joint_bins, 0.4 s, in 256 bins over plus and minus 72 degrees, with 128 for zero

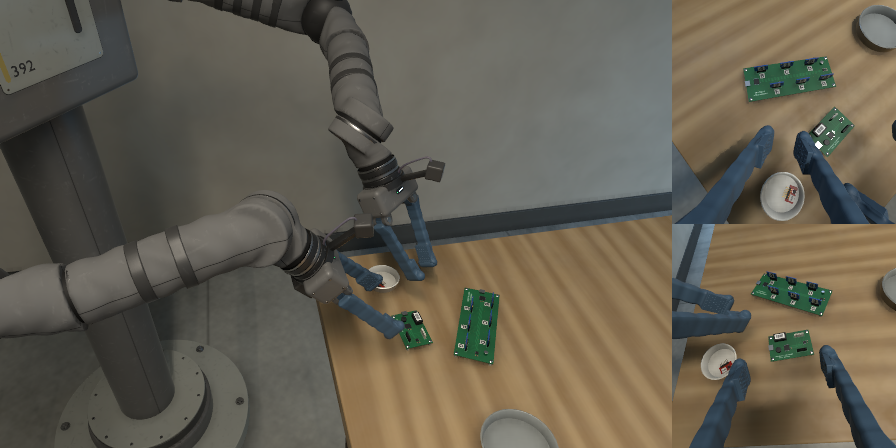R joints 50 17 -61 83 -154 65 -7, 658 47 832, 47 47 -74, 70 -71 -1, 84. L joints 70 35 -88 89 -153 72 37, 677 159 829, 51 -6 -85, -13 -99 0, 25. Camera 875 -463 1435, -39 67 -63, 86 50 0

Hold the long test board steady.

128 128 128 128 128 128 128 172 137 109 118 93 133 125 144 51
